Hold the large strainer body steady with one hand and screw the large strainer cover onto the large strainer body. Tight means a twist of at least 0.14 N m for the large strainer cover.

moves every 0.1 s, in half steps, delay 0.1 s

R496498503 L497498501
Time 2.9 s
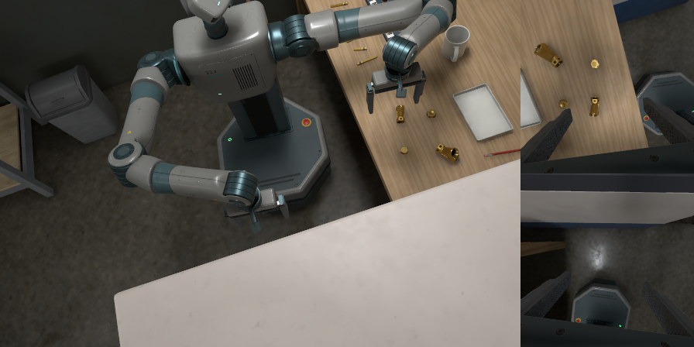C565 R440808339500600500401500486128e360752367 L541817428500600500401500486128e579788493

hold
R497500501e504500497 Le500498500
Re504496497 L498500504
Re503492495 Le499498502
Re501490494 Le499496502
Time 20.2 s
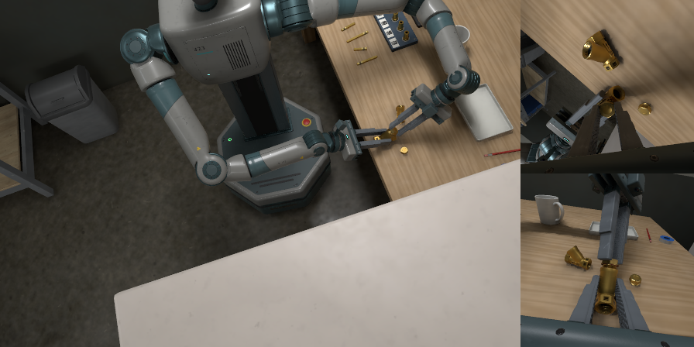C565 R538854420589541521523501403029e397813385 L543846421431570484568556453026e568796514

L495500502468532492500
L495500502437564483500
L496500503413588478500
L496500503402600476500
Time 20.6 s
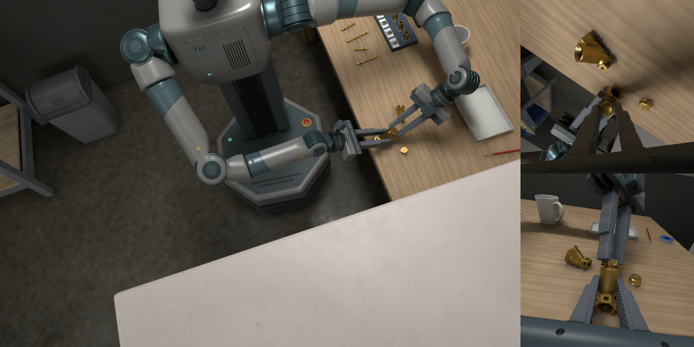C565 R538854420589541521523501403029e396813385 L543846421431570484562546437026e567799514

L496500503398604475500
L497500501397606474500
L497500501397606474500
L497498501397604474500
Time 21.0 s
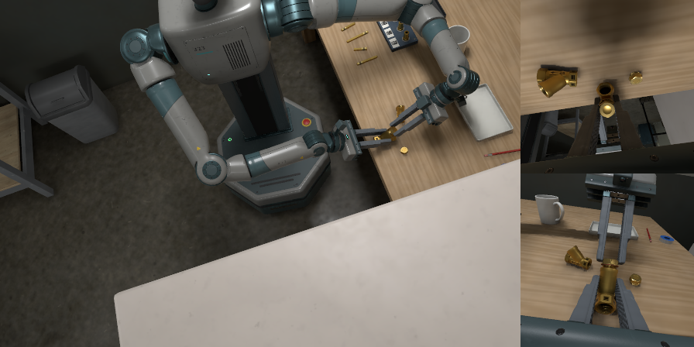C565 R538854420589541521523501403029e397813385 L543846421431570484517493402026e564807513

L497498501398604475500
L497498501398604475500
L497498501398604475500
L497498501396604476500
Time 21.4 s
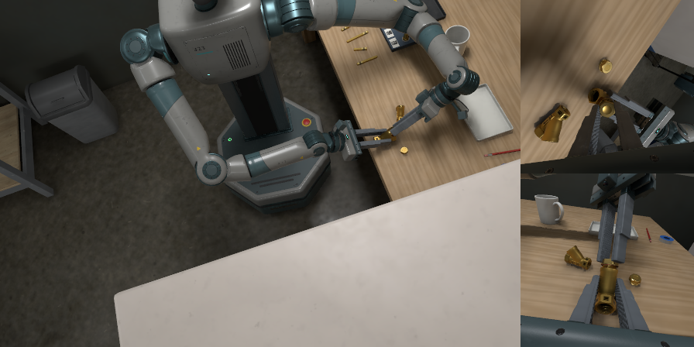C565 R538854420589541521523501403029e396814385 L543846421431571484459443428026e561814510

L497498501396604476500
L497498501396604476500
L497498501398602475500e490516488
L497498501400602476500e499502497
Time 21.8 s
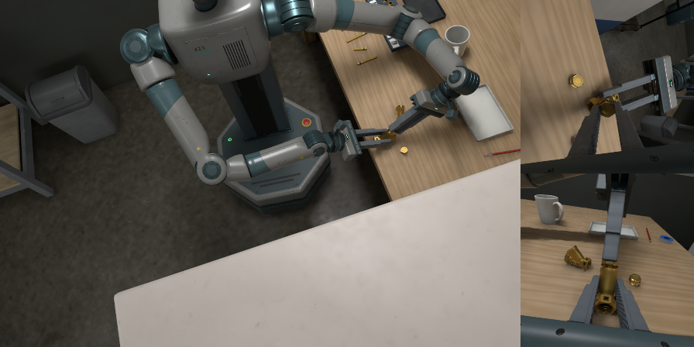C565 R538854419589541521523500403029e396814385 L543847421431570484428430502026e557820508

L497498501402600476500
L497498501402600476500e499502497
L497498501402598476500e502496501
L497498501402598476500
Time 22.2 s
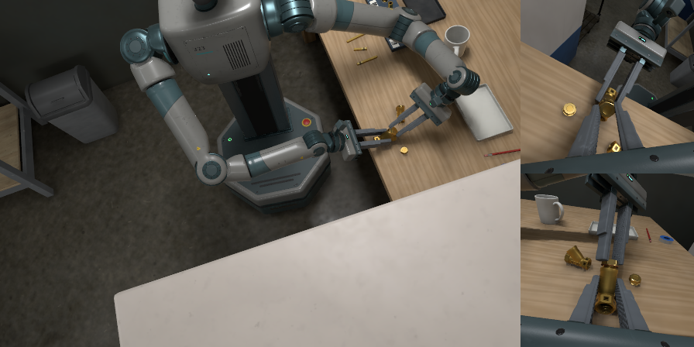C565 R538854419589541521523500403029e396813385 L543847421431570484443461573026e557821507

L497498501402598476500
L497496501402600476500e501500498
L496496500400600476500e503496499
L496496503400602476500
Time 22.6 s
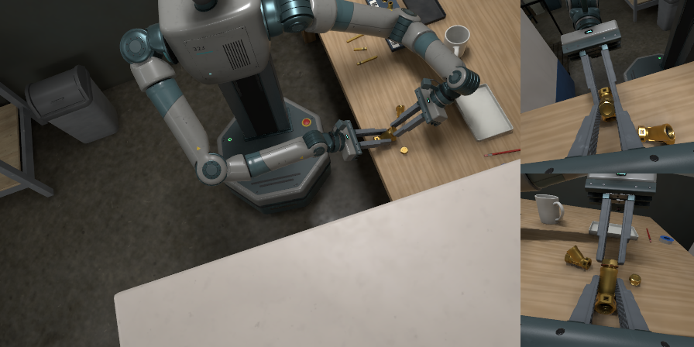C565 R538854420589541521523500403029e397813385 L543847421431570484499522598026e557820507

L496498503400602476500
L496498503400602476500e501502498
L497498501418584480500
L497498501446554488500e506490505
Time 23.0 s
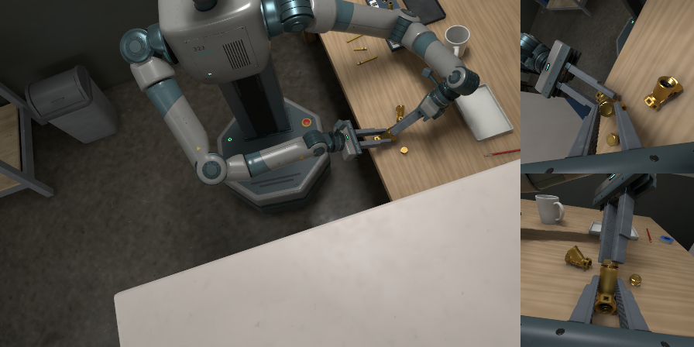C565 R538854420589541521523500403029e397813385 L543847421431571484547560565026e556822507

hold
hold
hold
hold
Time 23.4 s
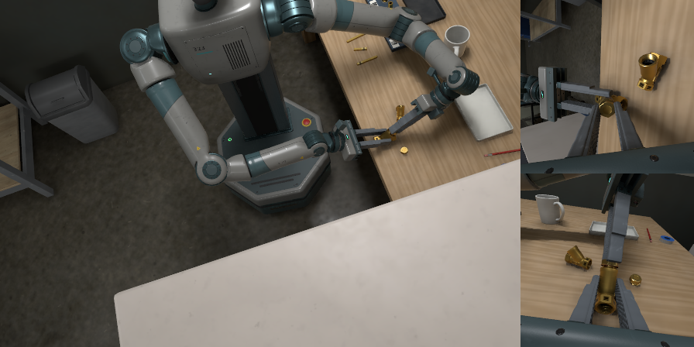C565 R538854420589541522523500403029e397813385 L543847421431571484562569536026e557820507

L496498503500500500514
hold
hold
hold
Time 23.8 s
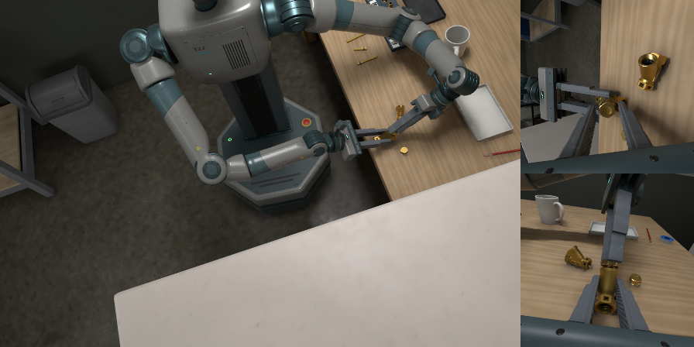C565 R538854420589541521523501403029e397813385 L543847421431571484562569536040e557820508

L497496501505494503500
L497498501532466508500e515476510
L499498502562436514500
L499498502587412520500
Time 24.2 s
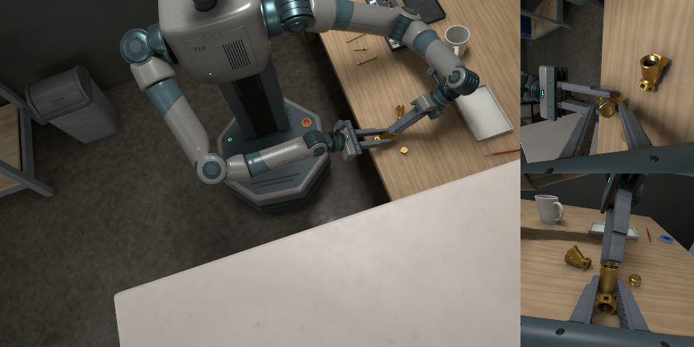C565 R538854420589541521523501403029e397813385 L542847421431570484560569542040e557820508

L499496502595400524500
L497496501600396524500
L497498501602396525500
L497498501602396525500e523450512
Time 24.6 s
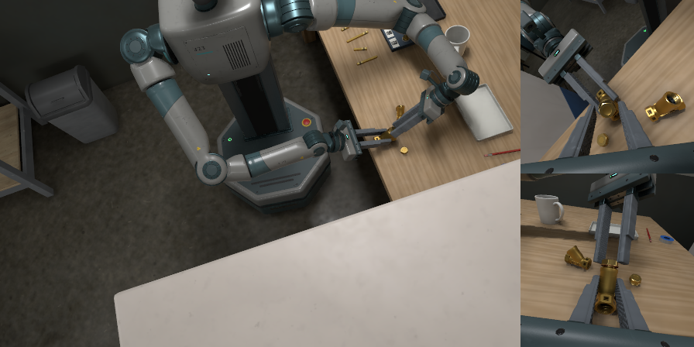C565 R538854420589541521523501403029e397813385 L543847421431570483517538591040e561813511

L499498502602396525500
L499498502602396525500
L499498502603396524500
L497496501603396524500
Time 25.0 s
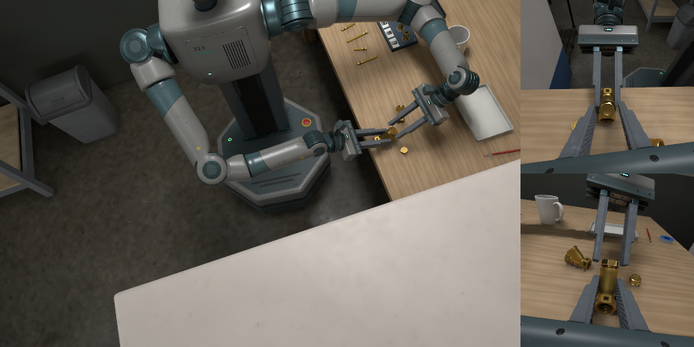C565 R538854420589541521523501403029e397813385 L543847421431570484454474585040e565804513

L497496501603394524500
L497496501602394525500e522444505
L499498502602394525500
L499498502602396525500
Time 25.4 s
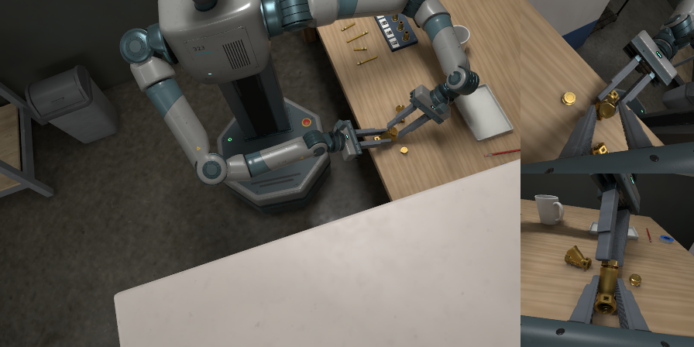C565 R538854420589541521523501403029e397813385 L543847421431571484428437529040e568797514

L497498501602396525500
L497498501602396525500
L496498503602396525500e516448495
L498498504602396525500
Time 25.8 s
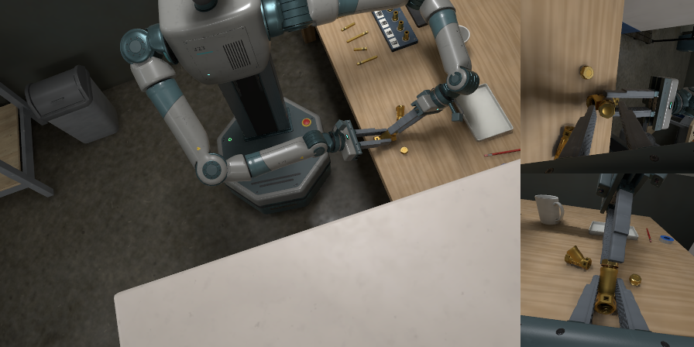C565 R538854420589541521523501403029e397813385 L543847421431570484444434450040e571789514

L497496501596400523500
L497498501572426517500
L497496501542456510460
hold
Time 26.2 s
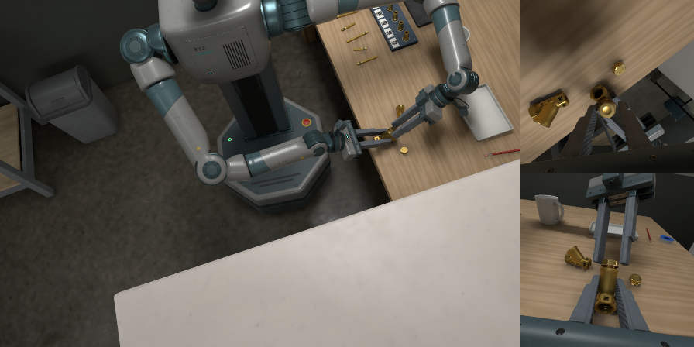C565 R538854420589541521523501403029e397813385 L543847421431571484496474404040e573781513

hold
hold
L497496501496504500500
L497496501470530493500
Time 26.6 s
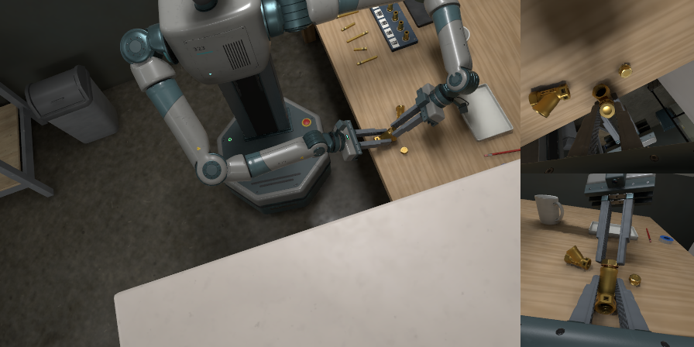C565 R538854419589541521523501403029e396813385 L543847421431571484501478402026e573781514

L497496501442560486500
L499496502418582480500
L499496502408592477500
L497498501405596478500
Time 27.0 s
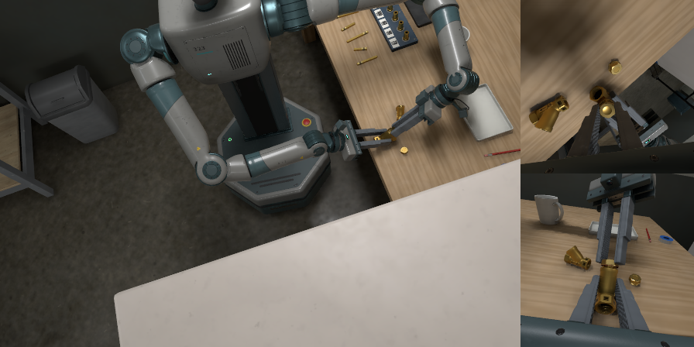C565 R538854419589541521523501403029e396814386 L543847421431571484475456414026e572785514

L497496501404598477500
R496498503 L497496501405598476500
L497496501404596477500
L497496501404596477500e482550495
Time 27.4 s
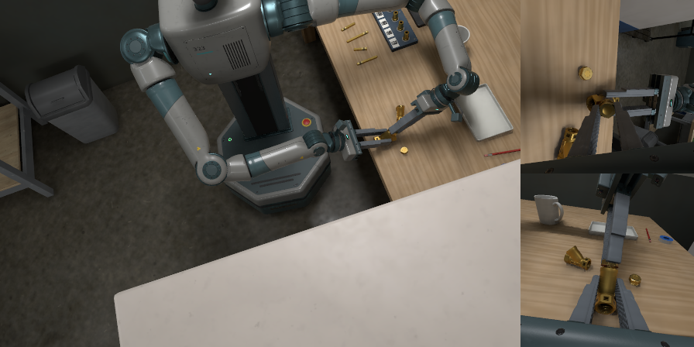C565 R538854419589541521523500403029e396814386 L543847421431571484432429481026e568795514

L497498501404596477500
L499496502404596477500
L499496502404598477500
L499496502404598477500
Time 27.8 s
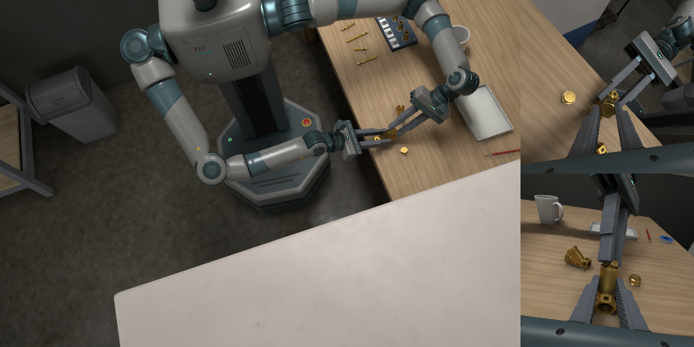C565 R538854420589541521523500403029e396814386 L543847421431570484434448554026e565803513

L497496501404596477500e481542488
L497496501404596477500
L497496501404596477500
L497496501402598476500
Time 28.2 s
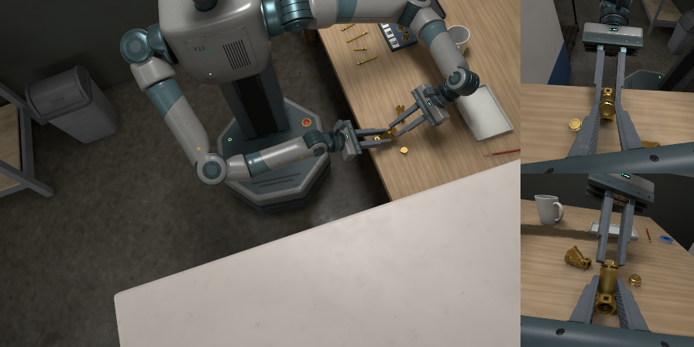C565 R538854420589541521523500403029e396814386 L543847421431570484468489594026e563809512

L497496501404598477500e486532488
L497496501404596477500e497508496
L499496502404596477500
L499496502404596477500
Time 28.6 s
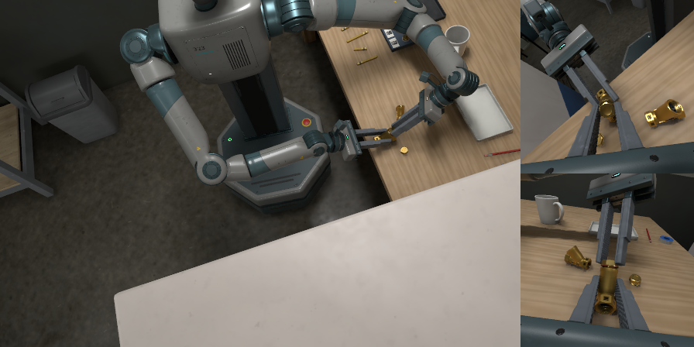C565 R538854420589541521523500403029e396814386 L542847421431571484523542588026e561814510

L499496502407592479500
L497496501433568486500
L497496501462538491500
hold
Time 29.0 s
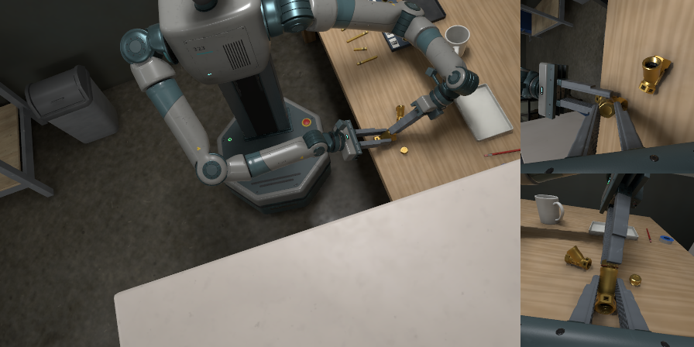C565 R538854420589541521523501403029e396814386 L542847421431571484564570533026e558818509

hold
hold
hold
L499496502500500500514
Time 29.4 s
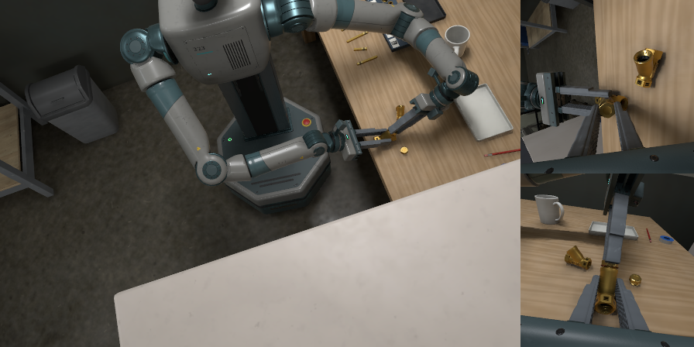C565 R538854420589541521523500403029e396813385 L542847421431571484565570528026e558818509

hold
hold
hold
L497498501516482504500e519466512
L497498501547452513500e530442520
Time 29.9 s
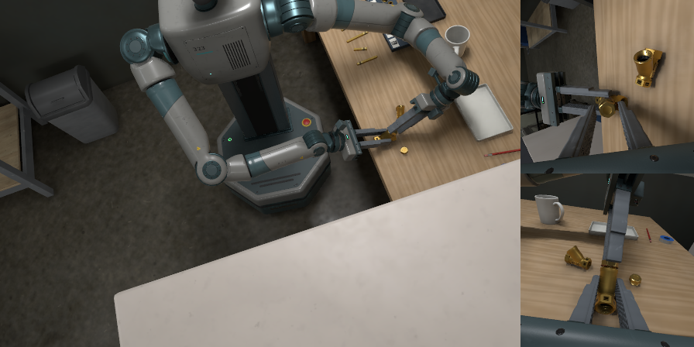C565 R538854420589541521523501403029e397813385 L543847421431571484565570528040e558818509

L496498503576422519500
L497498501594404523500
L497498501600398524500
L499498502600396524500e522450509
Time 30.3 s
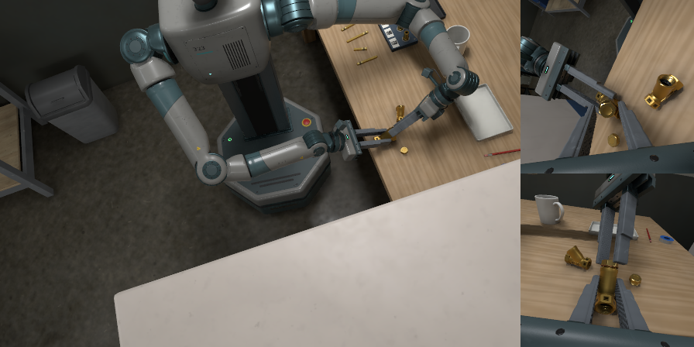C565 R538854420589541521523501403029e396813385 L542847421431570484537554576040e563809512

L499498502600396524500
L499496502598400524500
L497496501596402523500e515464501
L497496501598400524500
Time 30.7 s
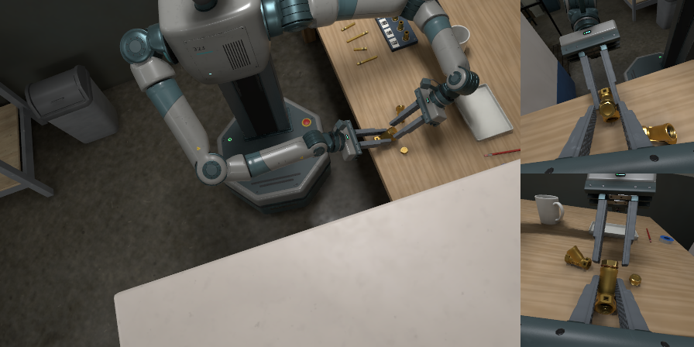C565 R538854420589541521523501403029e396813385 L543847421431570484473496596040e567800514

L496498503598398524500
L499498502600396524500
L498498504602396525500e521444499
L499498502602396525500
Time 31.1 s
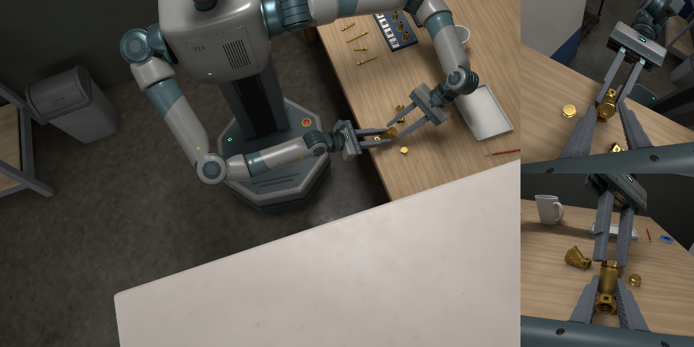C565 R538854420589541521523501403029e396813386 L543847421431570483436451559040e568795515

L497498501602396525500
L497498501602396525500
L497496501602396525500
L496496503602396525500e515452488
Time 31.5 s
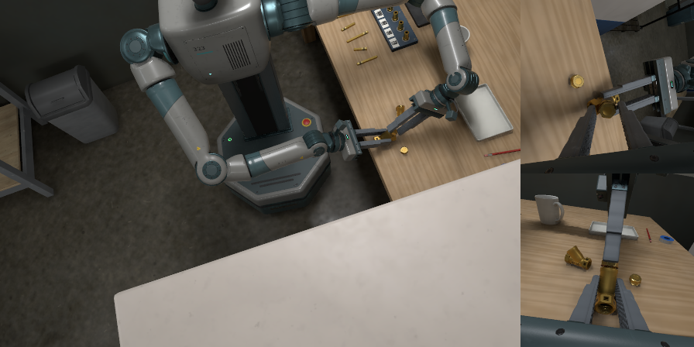C565 R538854420589541521523501403029e396813385 L543847421431570483432429481040e571787514

L497498501602396525500
L496498503602396525500
L497498501590406522500
L499496502564434515500
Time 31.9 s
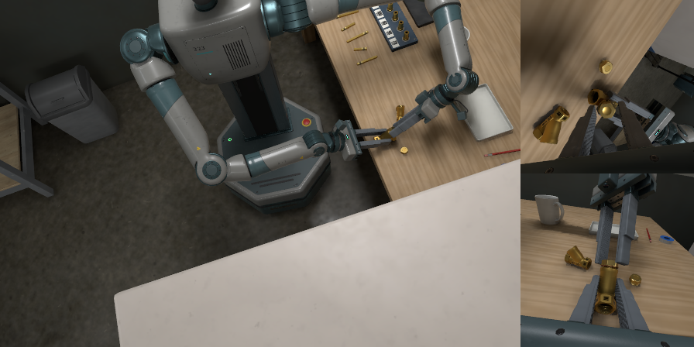C565 R538854420589541521523501403029e396813385 L542847421431570483473453416040e573780513

hold
L499496502513486505500
L496498503504496502500
L496498503
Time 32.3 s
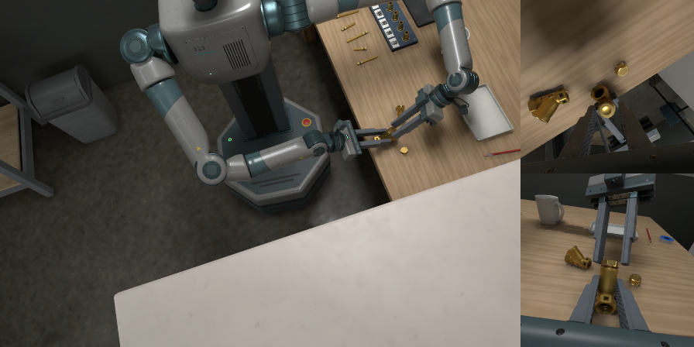C565 R538854420589541521523501403029e396814385 L543847421431570483495472404040e574778513

L496498503500500500460
hold
hold
hold
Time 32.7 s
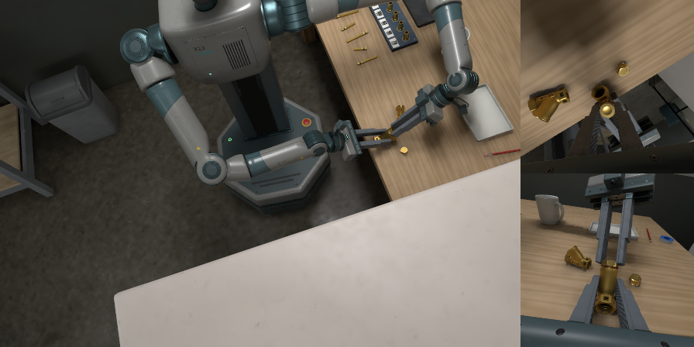C565 R538854420589541521523500403029e396813385 L542847421431570483495472404026e574778513

L497496501488512496500
L497496501458542490500
L497496501429574481500
L497498501408594477500
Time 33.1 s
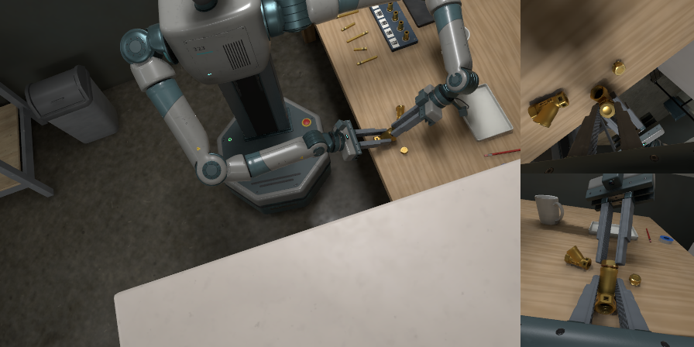C565 R538854420589541521523501403029e396814386 L542847421431570484483462409026e573778513

L497498501400602476500
L499498502397604476500
L499498502396604476500e487544503
L497498501397604474500
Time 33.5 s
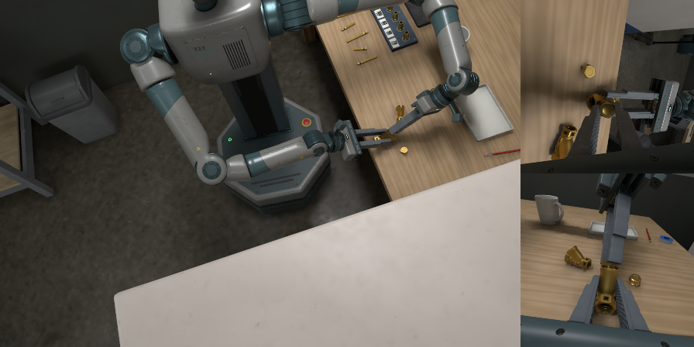C565 R538854420589541521523500403029e396814386 L542847421431570484438430465026e572785514

L497498501397604474500
L497498501397604474500
L497498501396604476500
L497498501396604476500e479556496
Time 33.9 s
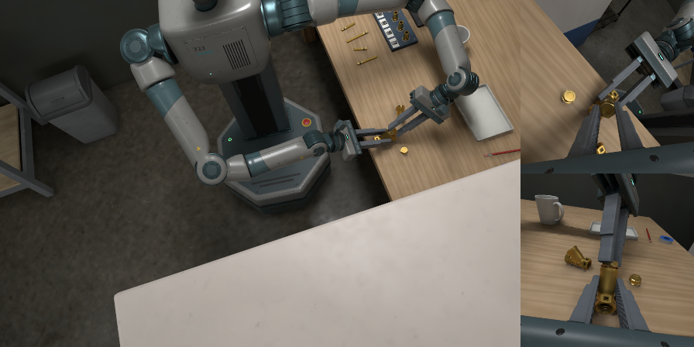C565 R538854420589541521523500403029e396814386 L542847421431570484431443545026e569793514

L497498501396604476500
L497498501397604474500
L497498501397604474500
L497498501396604476500
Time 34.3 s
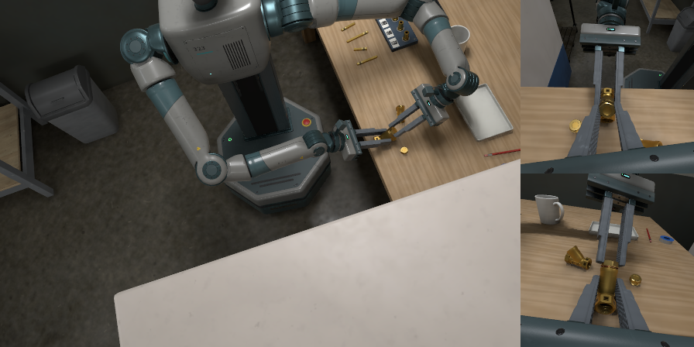C565 R538854420589541521523500403029e396814385 L542847421431571484471493595026e566802513

L497498501396604476500e480546487
L497498501396604476500
L497498501396604476500
L497498501396604476500
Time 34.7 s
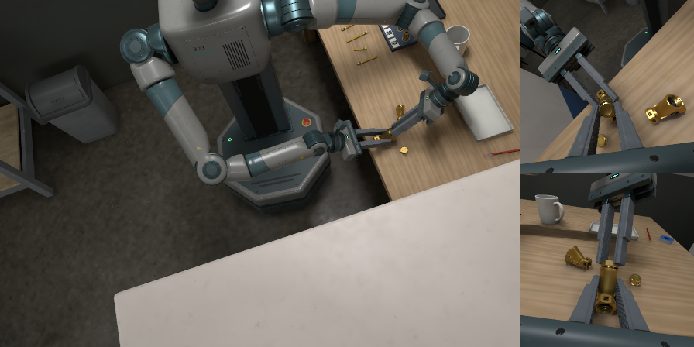C565 R538854420589541521523500403029e396813385 L542847421431571484529547583026e562810512

L497498501408592477500
L497496501438562486500
L497496501468532492500
hold
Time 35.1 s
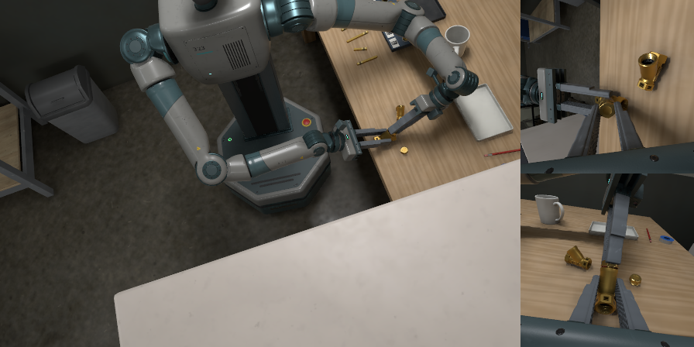C565 R538854420589541521523500403029e396813385 L542847421431571484564570532026e559816510

hold
hold
L499496502499500502514
hold
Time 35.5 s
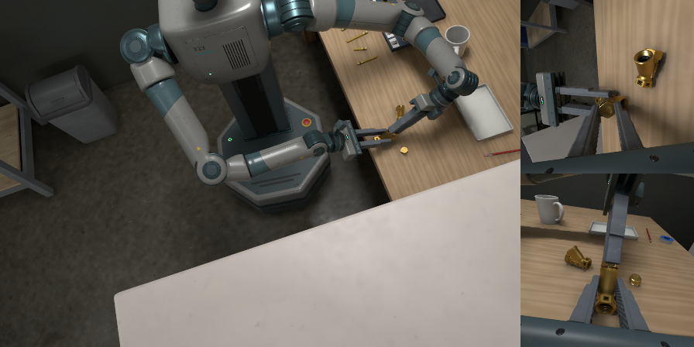C565 R538854420589541521523500403029e396814385 L542847421431571484565570528026e559817509

L499498502
hold
L497498501503498499500
L497498501525474504500
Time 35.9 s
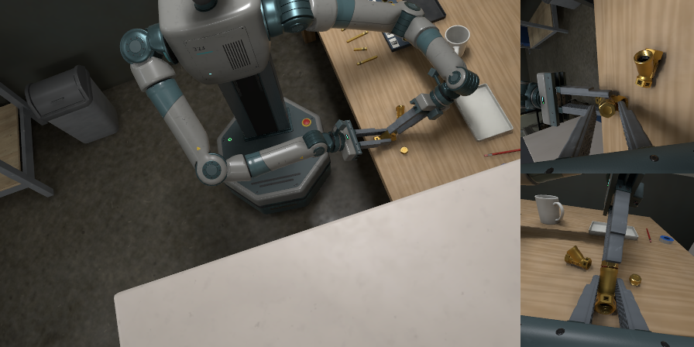C565 R538854420589541521523500403029e396813385 L542847421431570484565571528040e559817509

L497498501556442513500
L499498502582414520500
L498498504595402524500e522458514
L499498502600398524500
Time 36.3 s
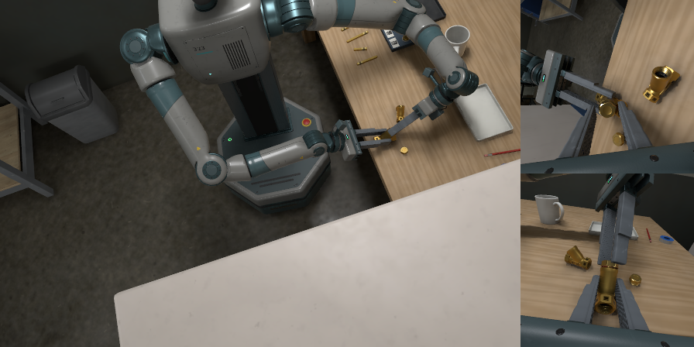C565 R538854420589541521523500403029e396813385 L542847421431570483545560566040e560814510

L497498501602396525500
L497498501603396524500
L497496501603396524500
L496496503602396525500e522446509
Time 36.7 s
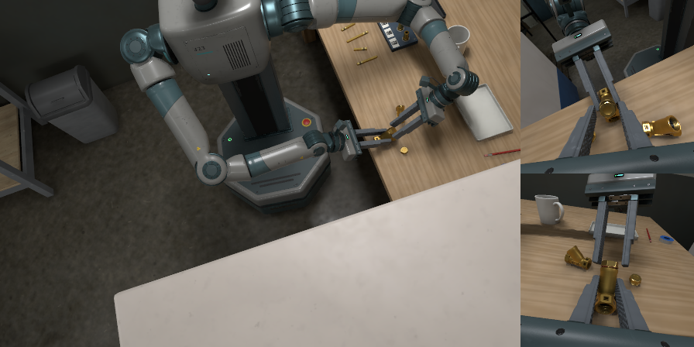C565 R538854420589541521523500403029e396814385 L542847421431570484489512599040e564807513

L497496501602394525500
L499498502602394525500
L499498502602396525500
L499496502602396525500
